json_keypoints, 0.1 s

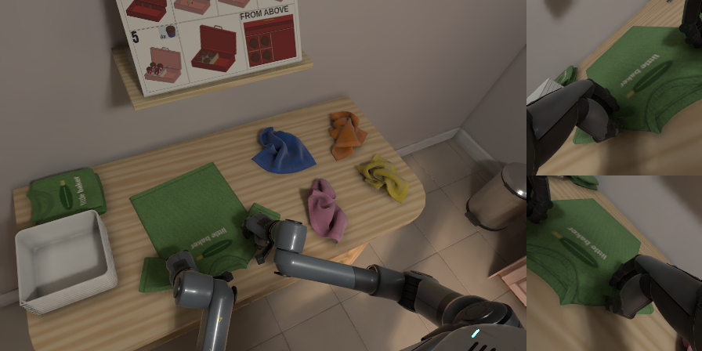R 549 -39 786, 0 1 -100, 99 16 0, 25, tips 18 30 122, 26 70 124, 6 73 124, -15 70 121. L 533 175 786, 2 0 -100, -100 -3 -2, 21, tips 18 -33 121, 26 -69 124, 6 -72 124, -15 -70 121. Base. Camera 175 228 1757, 48 -33 -81, -45 -89 10
{"right": {"points": [548.6, -40.7, 906.3, 526.4, -42.8, 786.3, 570.9, -35.6, 786.3], "thumb": [17.5, 29.9, 121.9], "index": [25.7, 70.0, 123.6], "middle": [5.6, 72.9, 123.6], "ring": [-14.6, 69.9, 121.1]}, "left": {"points": [531.1, 174.9, 905.9, 512.7, 174.2, 785.6, 553.4, 175.5, 786.2], "thumb": [17.9, -33.2, 121.2], "index": [25.6, -69.0, 123.5], "middle": [5.6, -71.7, 123.6], "ring": [-14.6, -69.9, 121.0]}, "base": [0.0, 0.0, 0.000]}

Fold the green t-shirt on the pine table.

{"right": {"points": [548.8, -41.0, 901.7, 524.1, -43.7, 782.0, 571.2, -36.2, 781.6], "thumb": [17.5, 25.8, 122.9], "index": [25.3, 69.6, 123.4], "middle": [5.6, 72.0, 124.3], "ring": [-14.8, 67.8, 121.1]}, "left": {"points": [531.6, 175.6, 901.7, 510.4, 175.1, 781.5, 554.4, 176.5, 781.8], "thumb": [16.8, -28.1, 123.2], "index": [25.6, -68.5, 124.5], "middle": [5.6, -70.2, 124.4], "ring": [-14.8, -66.6, 121.0]}}
